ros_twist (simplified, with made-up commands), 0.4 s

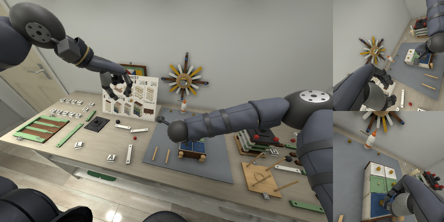R 461 -12 106, 2 -3 -100, 88 -47 4, 0, tips 15 40 124, 17 54 126, 7 44 74, -10 40 66, -22 39 60. L 421 250 365, 0 0 -100, -82 58 0, 23, tips 15 -27 124, 24 -66 126, 7 -66 125, -10 -40 66, -21 -40 59. Base. Head 13 42. Camera 132 19 583, 73 17 -66, 22 -98 0

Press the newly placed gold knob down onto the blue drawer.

right_twist: {linear: {x: 0.001, y: 0.000, z: -0.014}, angular: {x: 0.00, y: 0.00, z: 0.00}}
right_gripper: {position: 0.000}
right_thumb: {thumb_x: 0.005, thumb_y: 0.043, thumb_z: -0.019}
right_index: {index_x: 0.010, index_y: -0.043, index_z: -0.019}
right_middle: {middle_x: 0.000, middle_y: 0.000, middle_z: -0.008}
right_ring: {ring_x: 0.000, ring_y: 0.000, ring_z: -0.007}
right_little: {little_x: 0.002, little_y: 0.000, little_z: -0.005}
left_twist: {linear: {x: 0.000, y: 0.000, z: 0.000}, angular: {x: 0.00, y: 0.00, z: 0.00}}
left_gripper: {position: 0.023}
left_thumb: {thumb_x: 0.000, thumb_y: 0.000, thumb_z: 0.000}
left_index: {index_x: 0.000, index_y: 0.000, index_z: 0.000}
left_middle: {middle_x: 0.000, middle_y: 0.000, middle_z: 0.000}
left_ring: {ring_x: 0.000, ring_y: 0.000, ring_z: 0.000}
left_little: {little_x: 0.000, little_y: 0.000, little_z: 0.000}
cmd_vel: {linear: {x: 0.000, y: 0.000}, angular: {z: 0.000}}
head: {pan: 0.00, tilt: 0.00}
